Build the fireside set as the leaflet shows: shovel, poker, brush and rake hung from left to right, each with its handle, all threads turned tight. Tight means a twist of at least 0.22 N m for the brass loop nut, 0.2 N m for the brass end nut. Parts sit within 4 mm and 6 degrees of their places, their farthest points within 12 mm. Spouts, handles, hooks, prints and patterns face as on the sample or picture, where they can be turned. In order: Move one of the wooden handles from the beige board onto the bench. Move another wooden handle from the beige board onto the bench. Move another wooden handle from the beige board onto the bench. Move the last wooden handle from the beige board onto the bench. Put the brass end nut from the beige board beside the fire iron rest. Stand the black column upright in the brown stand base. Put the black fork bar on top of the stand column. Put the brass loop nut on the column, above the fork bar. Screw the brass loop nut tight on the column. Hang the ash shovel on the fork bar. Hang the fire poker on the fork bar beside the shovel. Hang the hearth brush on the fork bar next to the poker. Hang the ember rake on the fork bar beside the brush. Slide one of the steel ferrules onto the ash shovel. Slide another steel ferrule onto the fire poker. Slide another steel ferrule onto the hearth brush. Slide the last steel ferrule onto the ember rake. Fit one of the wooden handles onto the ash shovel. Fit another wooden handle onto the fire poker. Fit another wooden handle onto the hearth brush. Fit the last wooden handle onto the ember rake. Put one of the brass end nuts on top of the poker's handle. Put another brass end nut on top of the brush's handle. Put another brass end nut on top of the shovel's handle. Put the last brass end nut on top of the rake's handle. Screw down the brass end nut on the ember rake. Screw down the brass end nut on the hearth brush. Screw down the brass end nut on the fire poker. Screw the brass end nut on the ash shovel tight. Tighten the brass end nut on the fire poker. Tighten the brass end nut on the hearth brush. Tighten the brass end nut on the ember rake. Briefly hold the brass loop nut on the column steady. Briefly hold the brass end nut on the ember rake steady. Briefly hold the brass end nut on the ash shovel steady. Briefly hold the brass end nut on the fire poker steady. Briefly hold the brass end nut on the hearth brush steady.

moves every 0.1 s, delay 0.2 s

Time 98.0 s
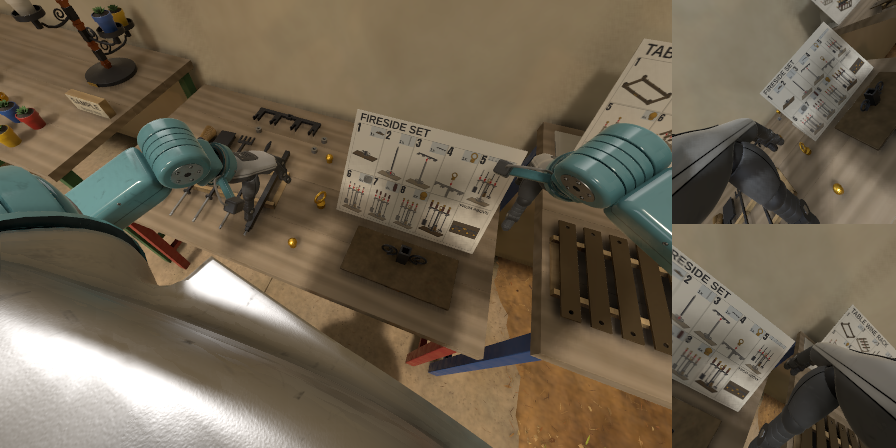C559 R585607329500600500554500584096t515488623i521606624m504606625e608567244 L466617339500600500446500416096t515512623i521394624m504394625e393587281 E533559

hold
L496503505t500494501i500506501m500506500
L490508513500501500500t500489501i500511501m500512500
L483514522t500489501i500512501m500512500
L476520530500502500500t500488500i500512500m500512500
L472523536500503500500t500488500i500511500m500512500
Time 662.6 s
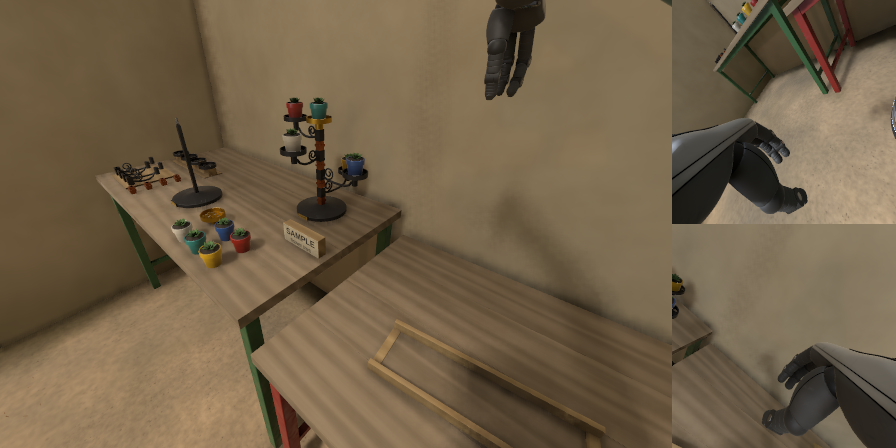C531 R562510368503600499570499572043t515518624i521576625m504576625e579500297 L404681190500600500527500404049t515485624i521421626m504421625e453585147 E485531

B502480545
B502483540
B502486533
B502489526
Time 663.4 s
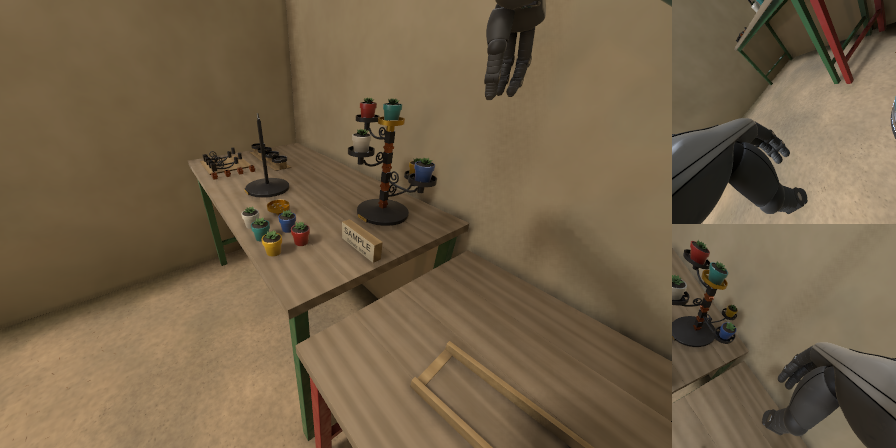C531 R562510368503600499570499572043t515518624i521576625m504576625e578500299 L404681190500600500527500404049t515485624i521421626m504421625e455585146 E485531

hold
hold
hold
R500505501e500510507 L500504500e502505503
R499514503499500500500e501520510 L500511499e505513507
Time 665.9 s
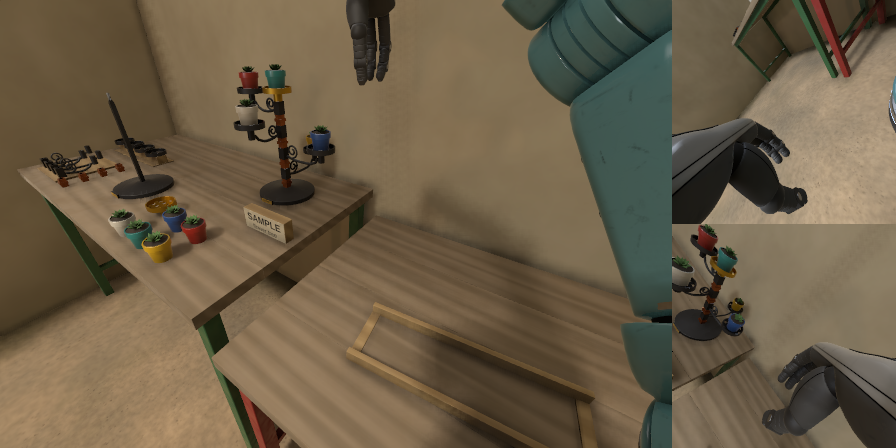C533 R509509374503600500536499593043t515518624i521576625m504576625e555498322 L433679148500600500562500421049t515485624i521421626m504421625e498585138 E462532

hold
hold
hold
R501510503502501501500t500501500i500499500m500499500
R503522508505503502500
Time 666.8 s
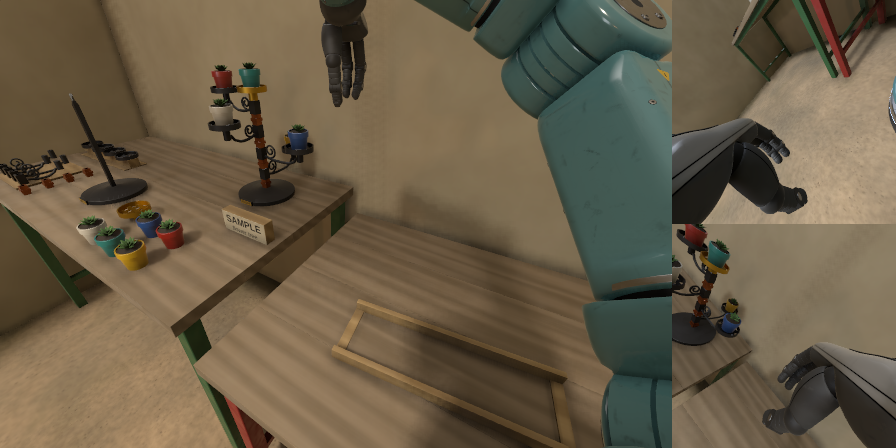C533 R505520379500600508537492593041t515519624i521575625m504575625e556503328 L436679146500600500565500424049t515485624i521421626m504421625e502585138 E459533

R506550518511507505500e519523508
R507550518511507505500
R507551518511507505500
R506550518511507504500
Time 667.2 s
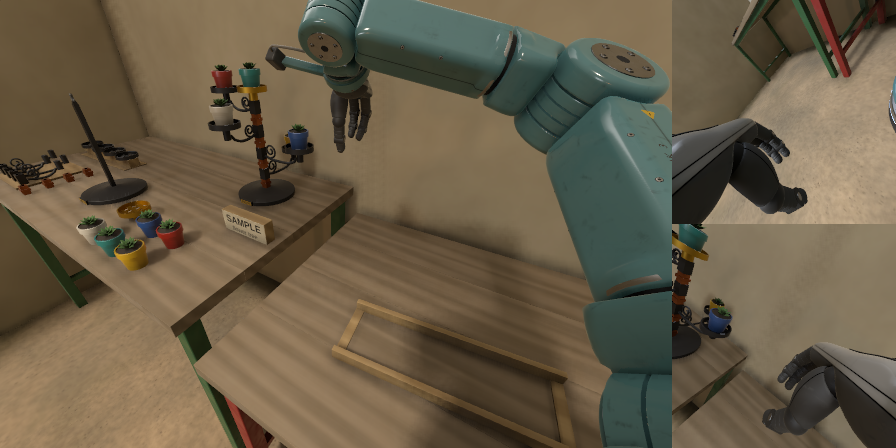C533 R507540387495597525547481586041t515519624i521575625m504575625e565514332 L437679146500600500565500424049t515485624i521421626m504421625e502585138 E459533

R506550518511507504500e504521506
R506550518511507505500e501521505
R506548517511507505500e498522506
R505544516510506504500e497519505
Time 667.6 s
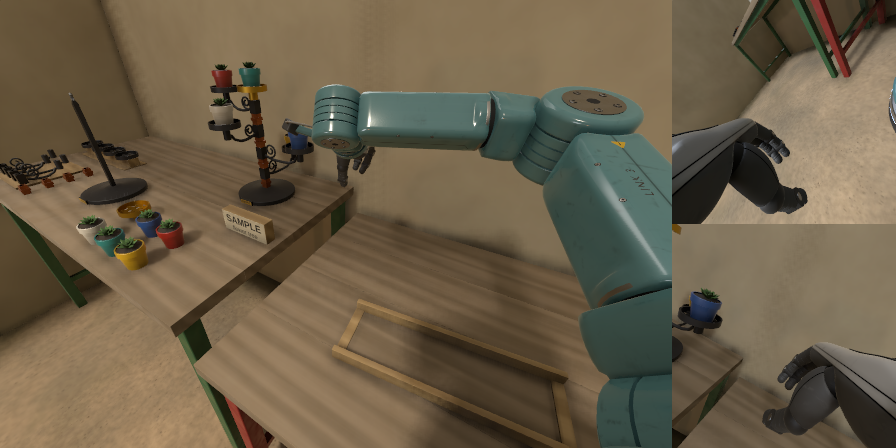C533 R510561395492591541557471577041t515519624i521575625m504575625e569524335 L437679146500600500565500424049t515485624i521421626m504421625e502585138 E459533

R504534512508505503500
R503523508505503503500
R502512504503502502500
hold
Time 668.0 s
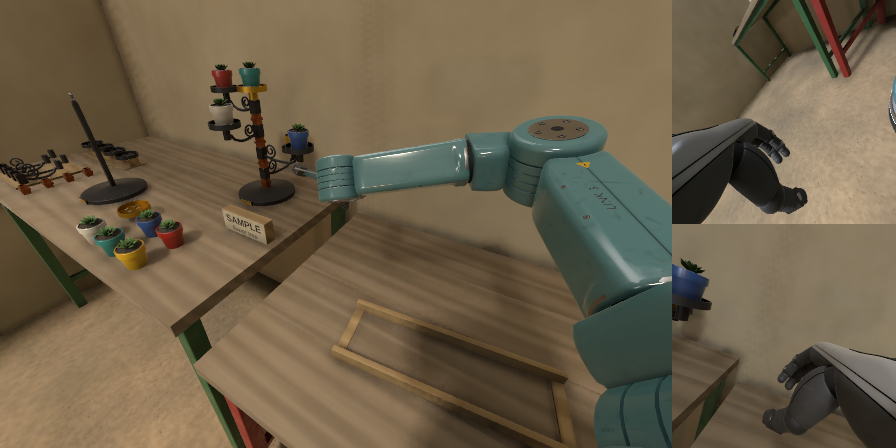C533 R512578401491584553565465567041t515519624i521575625m504575625e568532338 L437679146500600500565500424049t515485624i521421626m504421625e502585138 E459533

hold
hold
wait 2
R499500500e501510501
Re505519501
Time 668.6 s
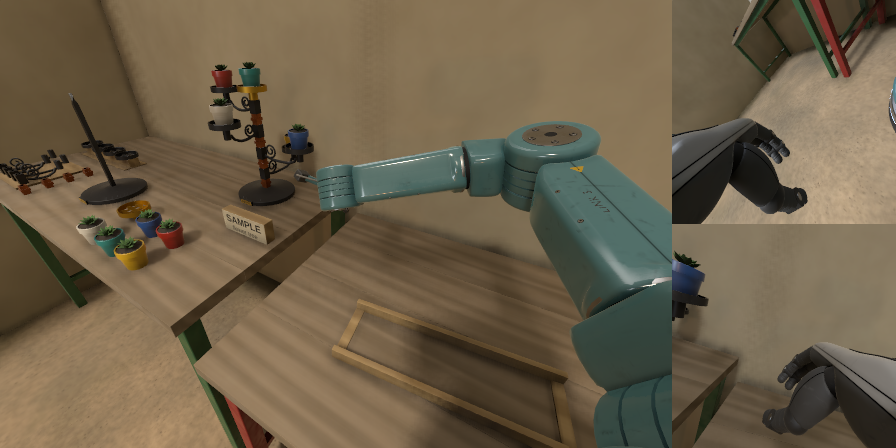C533 R512580402491583555566464566041t515519624i521575625m504575625e568534338 L437679146500600500565500424049t515485624i521421626m504421625e502585138 E459533

Re504523501
Re503523501
Re503523500
Re503523499
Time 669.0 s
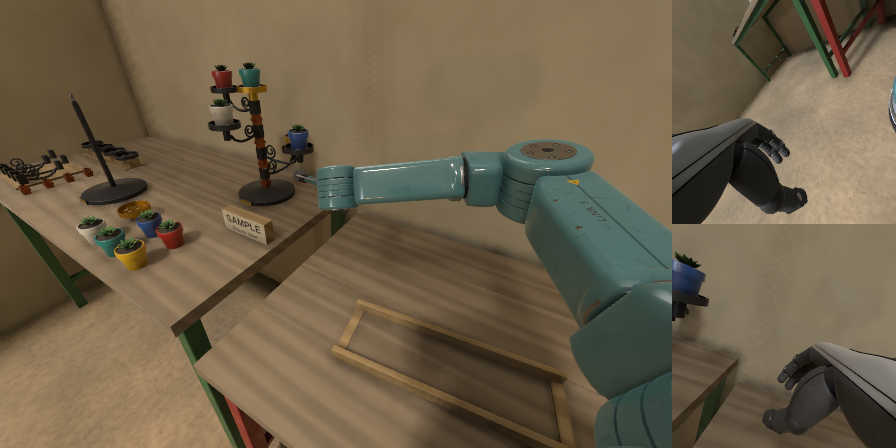C533 R512580402491583554566465566041t515519624i521575625m504575625e568540339 L436679146500600500565500424049t515485624i521421626m504421625e502585138 E459533

Re501522499
Re499522499
Re498523498 L500500500
Re498523497
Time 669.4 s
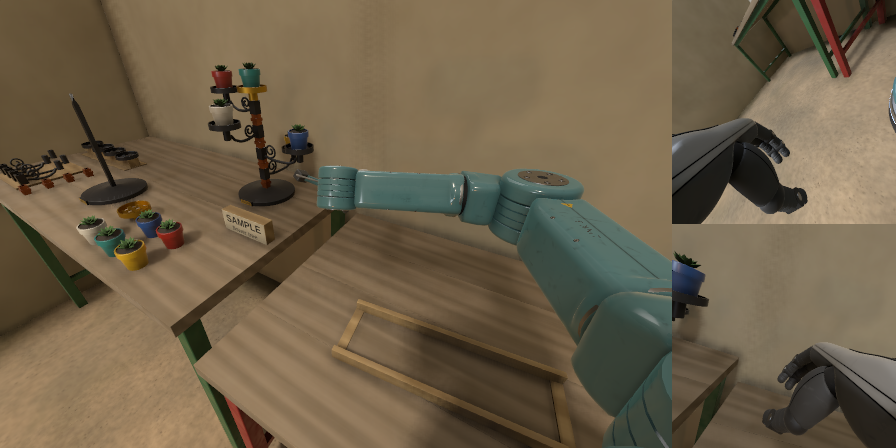C533 R512580402491583554566465566041t515519624i521575625m504575625e569550338 L436679146500600500565500424049t515485624i521421626m504421625e502585138 E459533

Re497523497
Re495524496
Re494525495
Re492525494
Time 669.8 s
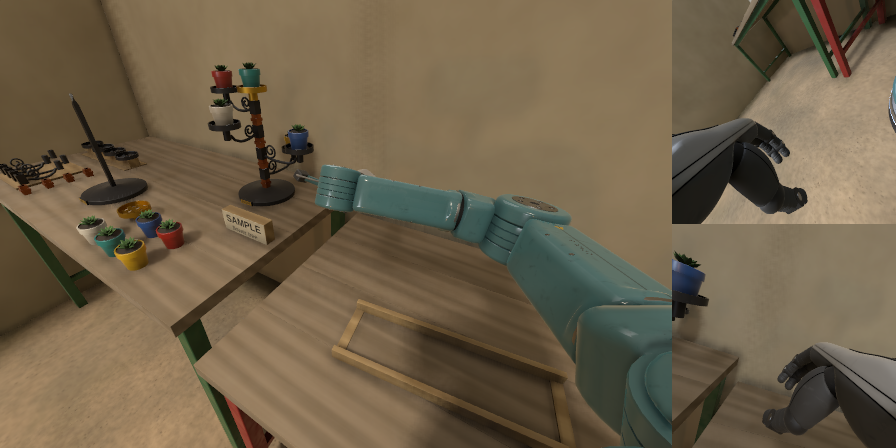C533 R512580402491583554566465566041t515519624i521575625m504575625e568559337 L437679146500600500565500424049t515485624i521421626m504421625e502585138 E459533

Re491526494
Re489526493
Re486527492
Re484526490
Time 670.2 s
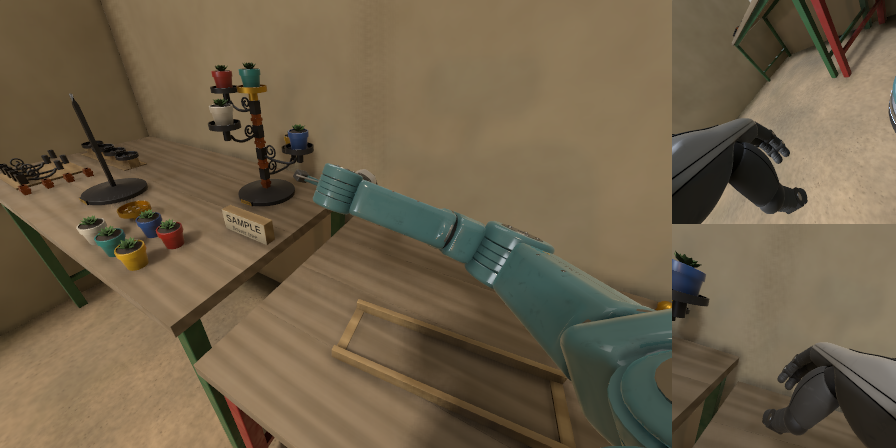C533 R512580402491583554566465566041t515519624i521575625m504575625e565570335 L437679146500600500565500424049t515485624i521421626m504421625e502585138 E459533

Re484524490
hold
hold
hold
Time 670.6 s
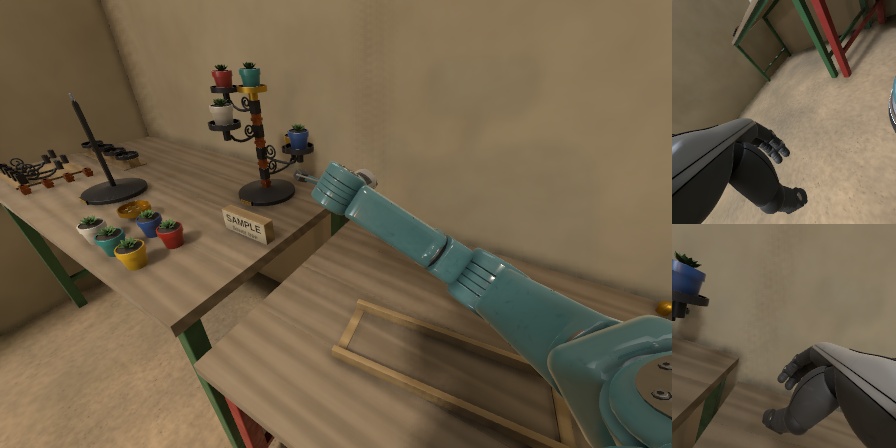C533 R512580402491584554566465566041t515519624i521575625m504575625e559581331 L437679146500600500565500424049t515485624i521421626m504421625e502585138 E459533

hold
hold
R511502498499501500500
R523504495498503500500
R536506492498505500500
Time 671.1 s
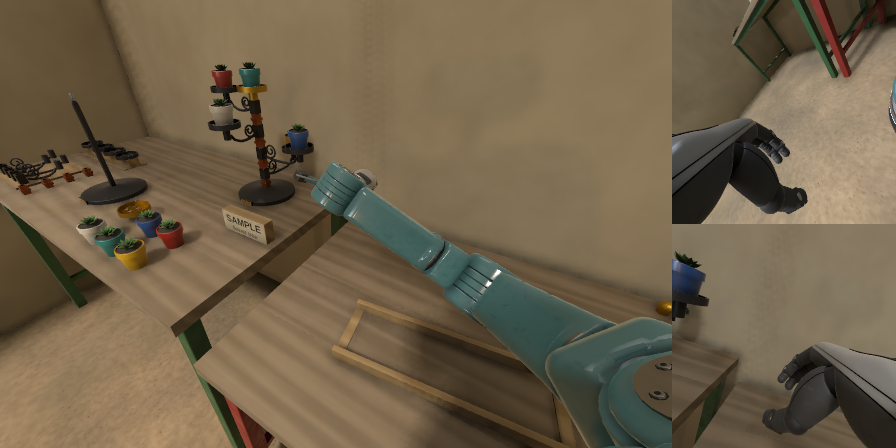C533 R512580402491583554566464566041t515519624i521575625m504575625e559582331 L437679146500600500565500424049t515485624i521421626m504421625e502585138 E459533

R544508489498506500500
R550509488497506500500
R552509488497507501500
R552509488497507501500
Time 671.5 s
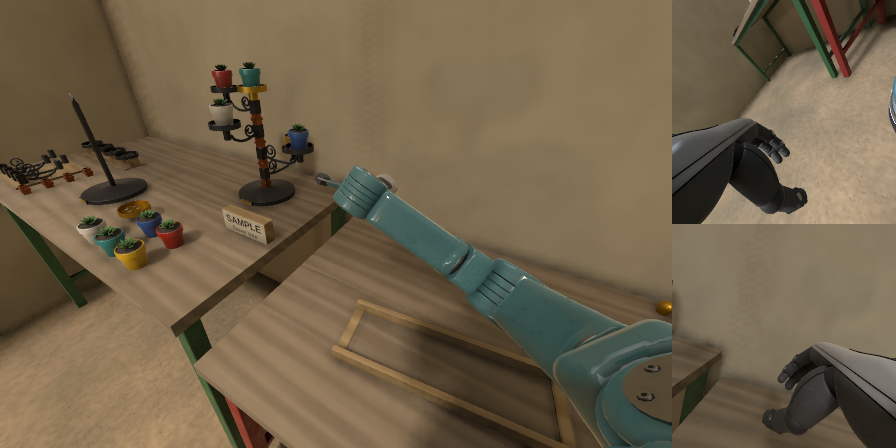C533 R526582399494585553570466562041t515519624i521575625m504575625e570583328 L437679146500600500565500424049t515485624i521421626m504421625e502585138 E459533

R552509488496508500500
R552508488496508500500
R552508488497507500500
R552509488497507500500
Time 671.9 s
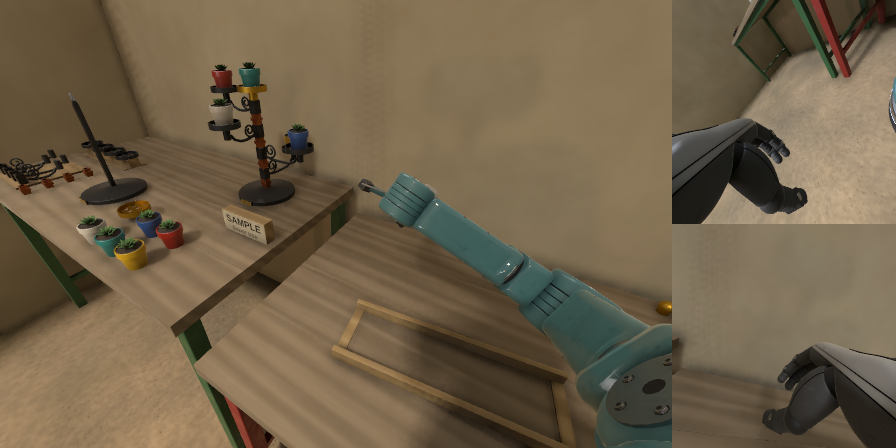C533 R548586394498587549577470557041t515519624i521575625m504575625e587582321 L437679146500600500565500424049t515485624i521421626m504421625e502585138 E459533

R552509488497507500500
R553509488497508500500
R553509488497508500500
R553509488497507500500
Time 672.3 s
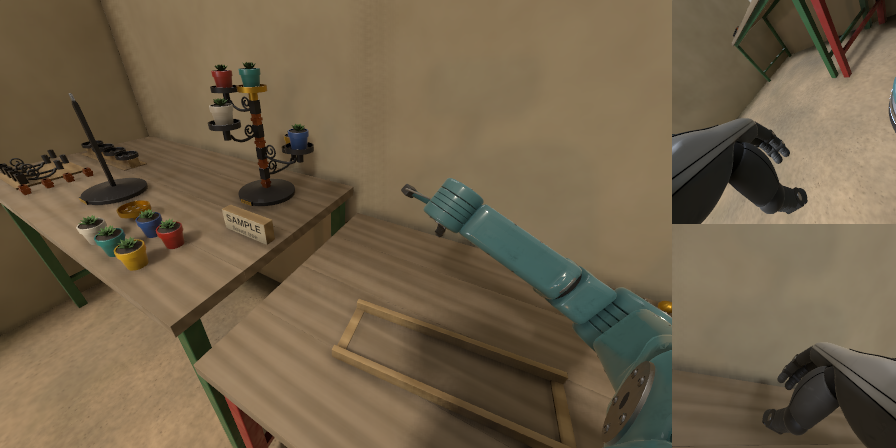C533 R570590388502589546582473550041t515519624i521575625m504575625e600582310 L437679146500600500565500424049t515485624i521421626m504421625e502585138 E459533

R553509488497507500500e512508473
R552509488497508500500e510506475
R552509488497508500500e508506477
R552509488497507500500e506505478
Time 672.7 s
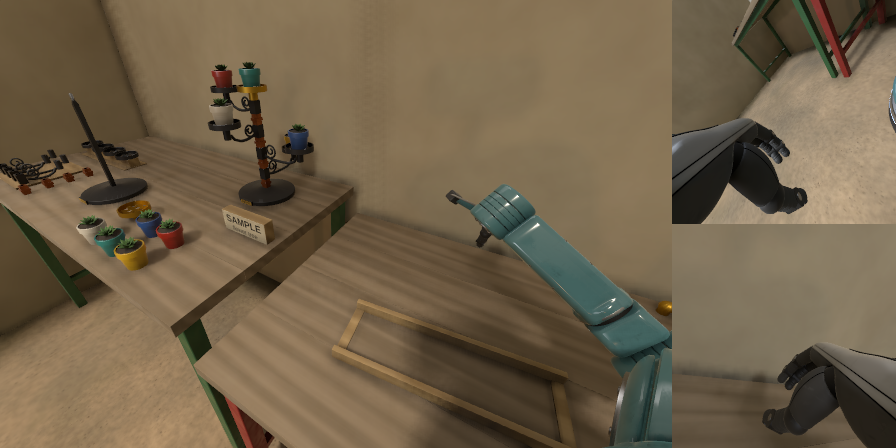C533 R593594383506591541587476543041t515519624i521575625m504575625e606587297 L437679146500600500565500424049t515485624i521421626m504421625e502585138 E459533

R552510488497507500500e505504481
R552509488497507500500e505502483
R552509488497507500500e505501486
R552508488497507500500e505499488
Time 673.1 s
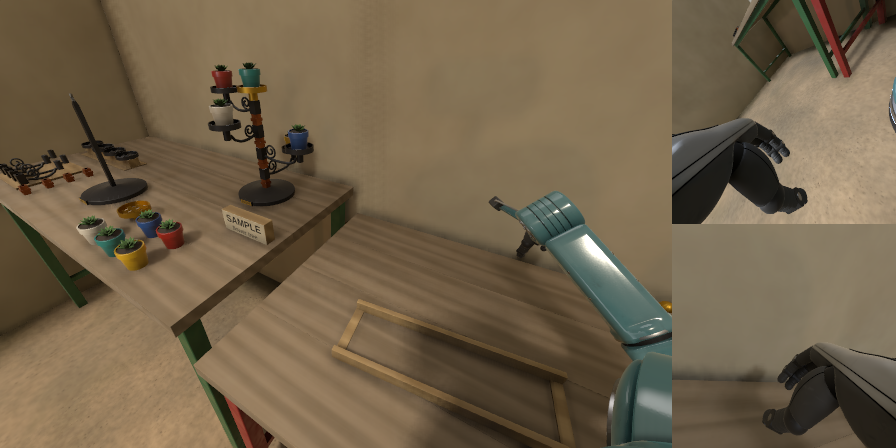C533 R615598378509593536591478534041t515519624i521575625m504575625e609589288 L436679146500600500565500424049t515485624i521421626m504421625e502585138 E459533

R552509488497508500500e505497491
R552509488497508500500e505496493
R552509488498507500500e505495495
R552509488498507500500e505494498
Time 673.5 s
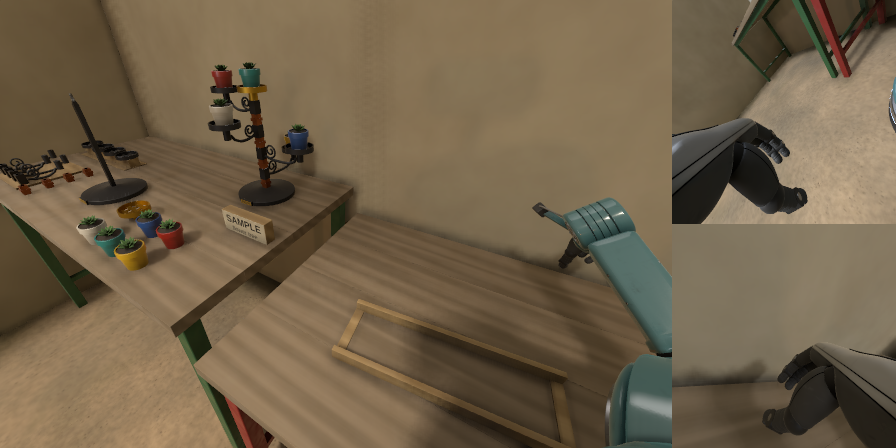C533 R638602373512595530595480525041t515519624i521575625m504575625e611589283 L436679146500600500565500424049t515485624i521421626m504421625e502585138 E459533

R552509488497507500500e506491501
R551509489497507500500
R551508489497507500500
R550508489497507500500
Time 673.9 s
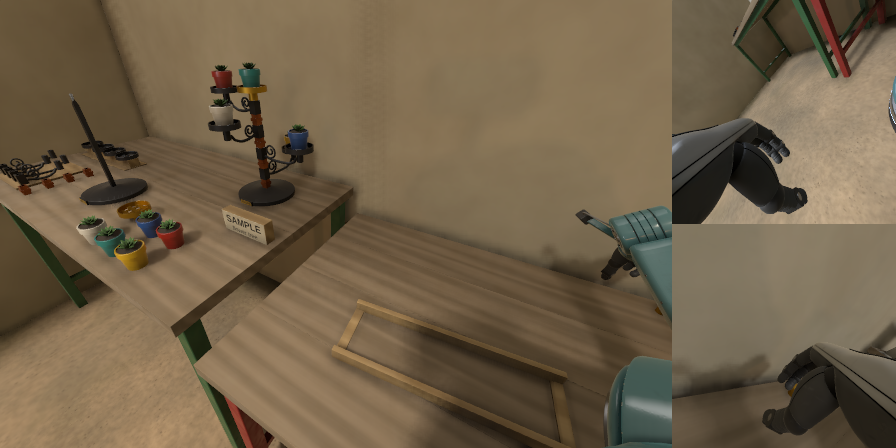C533 R660606367513596525597482516041t515519624i521575625m504575625e613586282 L437679146500600500565500424049t515485624i521421626m504421625e502585138 E459533

R546507490498506499500
R536506492499505499500
R524504495499504499500
R512501498
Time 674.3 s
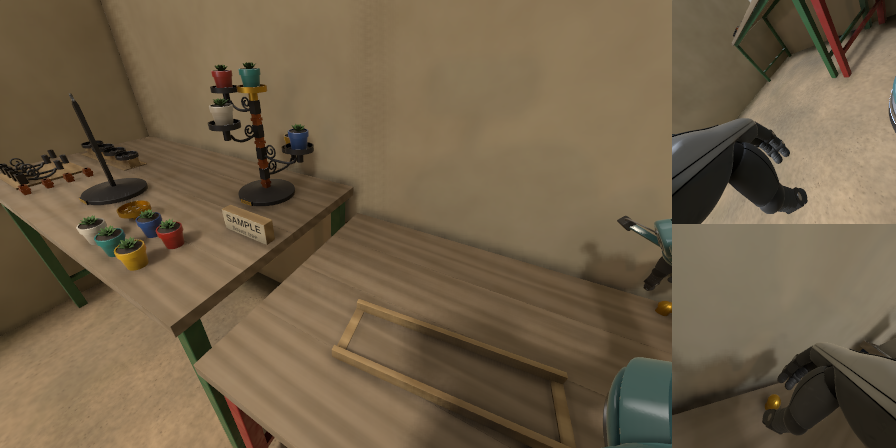C533 R681609362515597520598483508041t515519624i521575625m504575625e615580287 L436679146500600500565500424049t515485624i521421626m504421625e502585138 E459533

R504500500
hold
hold
R501509500500500503500
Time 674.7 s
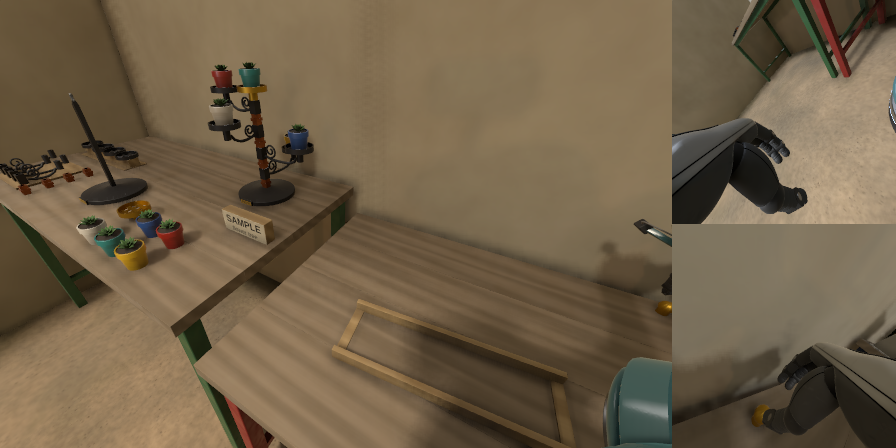C533 R688610360516597518598483504041t515519624i521575625m504575625e616578289 L437679146500600500565500424049t515485624i521421626m504421625e502585138 E459533

R503519500499499505500
R503524500499499505500
R502523500500500503500
R501520500
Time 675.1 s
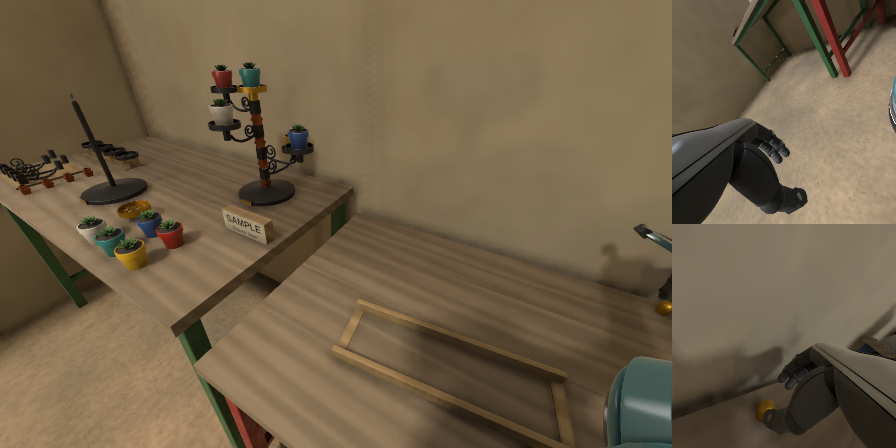C533 R688615361512598518599487505041t515519624i521575625m504575625e615577291 L437679146500600500565500424049t515485624i521421626m504421625e502585138 E459533

R500517500500500501500
R500510500
R500503500
hold
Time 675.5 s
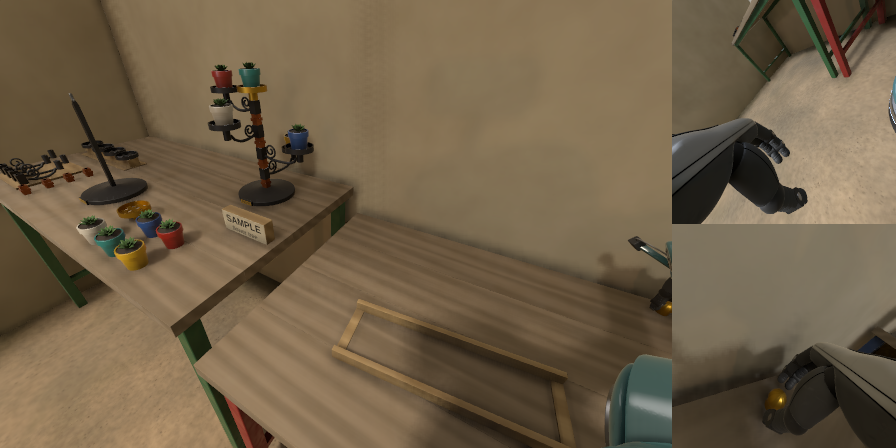C533 R689624360509598517599490505041t515519624i521575625m504575625e614578293 L437679146500600500565500424049t515485624i521421626m504421625e502585138 E459533

Rt500503500i500498500m500497500
Rt500505500i500496500m500495500
Rm500495500
Rt500504500i500496500m500495500
Rt500504500i500496500m500495500
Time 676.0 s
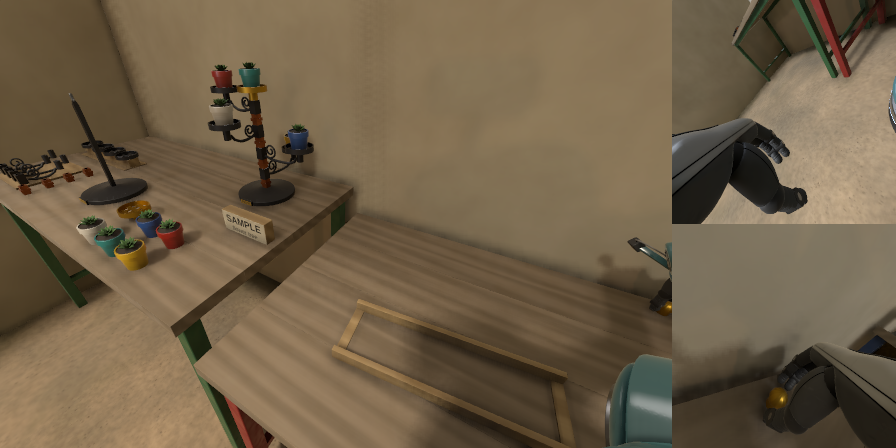C533 R689624360509598518599490505037t515521624i521573625m504572625e614578293 L437679146500600500565500424049t515485624i521421626m504421625e502585138 E459533

Rt500504500m500495500
Rt500504500i500496500m500495500
Rt500505500m500495500
Rt500500499i500496501m500495500
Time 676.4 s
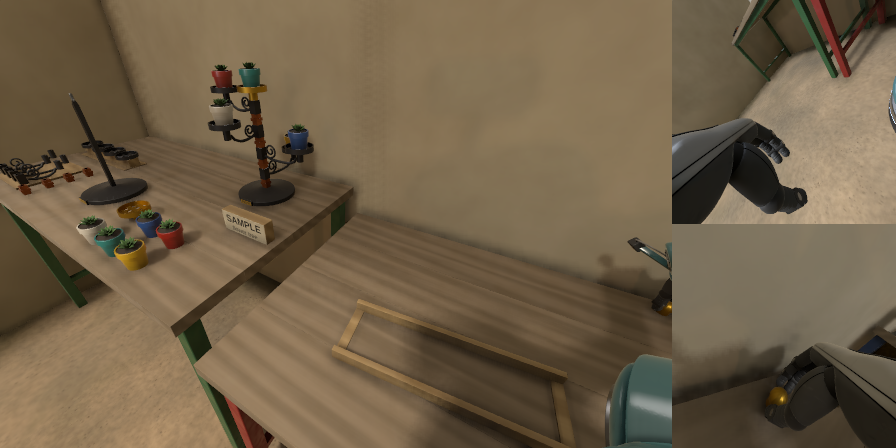C533 R689624360509598518599490505027t515525624i521568625m504566625e614578293 L437679146500600500565500424049t515485624i521421626m504421625e502585138 E459533

Rt500499500m501500500
Ri500495500
Ri500493499m500501499
Rt500505499i500496499m500497499
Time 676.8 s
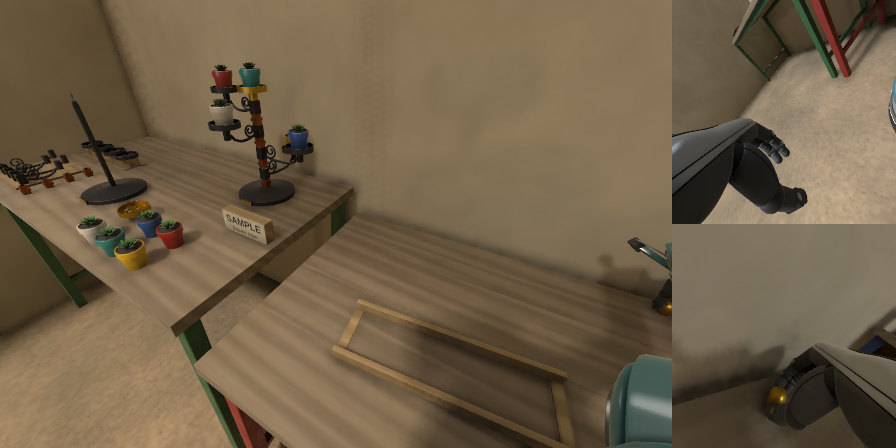C533 R689624360509598518599490505023t515526624i521564626m504563626e614578293 L437679146500600500565500424049t515485624i521421626m504421625e502585138 E459533

Rt501511497i500495498m500495498
Rt502516496i500493497m500494498
Ri500492497
R500500500t501509498i500494498m500496499
